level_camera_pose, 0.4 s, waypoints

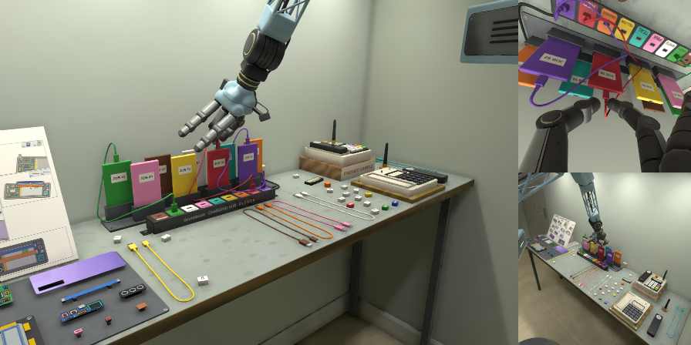R -113 215 1063, -45 84 29, -54 0 -84, 10, tips 0 -19 173, 30 127 155, 0 14 178, -30 128 153. Base. Camera 1231, 0 29 96, 100 0 0
R472554516455584529446500416010t500500500i500500500m500500500r500500500 B500500500

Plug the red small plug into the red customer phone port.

R472554516455584529446500416027t500490503m500508499
